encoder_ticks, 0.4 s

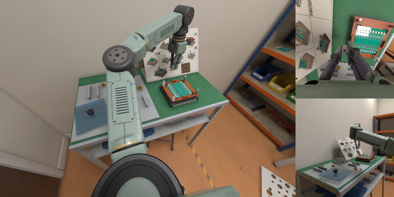R joints -7 107 84 65 76 102 15, 775 -275 143, 0 0 -100, -96 -26 0, 14. Torso joints 555. Base. Camera 233 -15 503, 66 -13 -74, -19 -98 0
1963,3270,3007,2789,2917,3214,2215,14,555,0,0,2048

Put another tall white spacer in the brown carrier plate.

2079,3259,3032,2727,2929,3198,2169,0,555,0,0,2048
